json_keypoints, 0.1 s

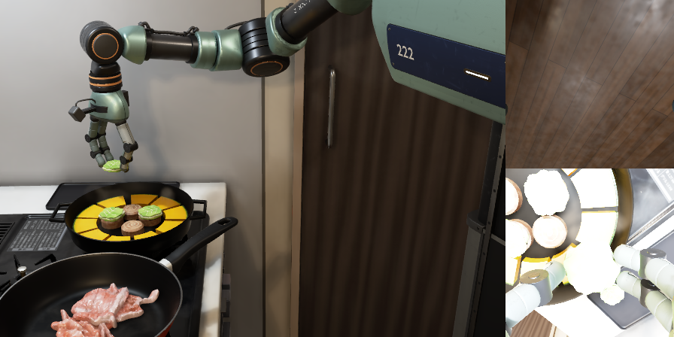R 454 -523 1012, 0 0 -100, 45 -89 0, 39, tips 0 -28 146, 12 27 147, -12 29 147. L 138 317 555, 10 9 -99, -99 4 -10, 126, tips 0 75 145, 12 -74 147, -12 -74 147. Base. Camera 685 600 1488, -39 -82 -41, -90 43 -1
{"right": {"points": [453.5, -523.2, 1131.8, 440.5, -497.1, 1011.8, 466.9, -549.5, 1011.9], "thumb": [0.0, -27.9, 145.5], "index": [11.5, 26.7, 146.9], "middle": [-11.5, 29.0, 146.7]}, "left": {"points": [126.4, 306.0, 673.4, 65.5, 319.9, 547.6, 210.8, 314.6, 561.5], "thumb": [0.0, 75.1, 145.5], "index": [11.5, -74.1, 146.5], "middle": [-11.5, -74.1, 146.5]}, "base": [0.0, 0.0, 0.000]}

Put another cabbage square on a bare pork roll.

{"right": {"points": [453.7, -523.4, 1131.3, 444.1, -503.8, 1011.3, 463.7, -542.8, 1011.4], "thumb": [0.0, -25.1, 145.3], "index": [11.5, 24.7, 146.5], "middle": [-11.5, 26.3, 146.4]}, "left": {"points": [127.1, 305.6, 673.4, 66.3, 319.4, 547.6, 211.6, 314.2, 561.5]}, "base": [-38.8, 21.9, 0.030]}
